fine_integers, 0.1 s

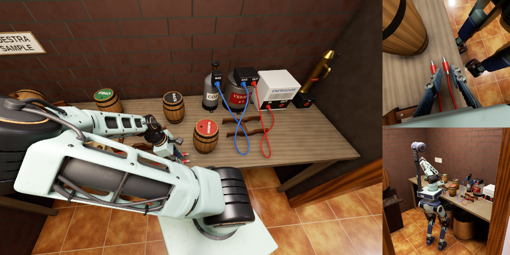R 309 10 40, -15 -34 -93, -93 37 2, 29. Base. Head -26 52. Camera -12 102 700, 56 -27 -78, -44 -90 0
30875,994,4004,15712,-23163,2856,2851,0,0,0,-4501,8997

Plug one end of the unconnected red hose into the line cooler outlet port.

30570,364,2404,15760,-23279,2909,2851,21,-9,6,-4481,8993
